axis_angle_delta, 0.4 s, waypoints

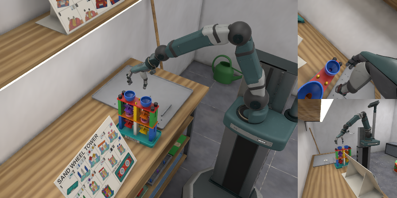R 265 -541 315, 10 2 -99, 19 -98 0, 66, tips 15 6 124, 21 88 126, 4 87 125. Base. Camera 1272 234 1332, -62 -43 -66, -59 81 3

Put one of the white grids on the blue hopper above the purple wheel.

position: -8.7 -12.0 0.0; rotation: -0.14 0.72 -0.68 5.9; gripper: 6.6; thumb: 0.0 -0.1 0.0; index: 0.0 0.1 0.0; middle: 0.0 0.0 0.0
base: 0.0 0.0 0.0
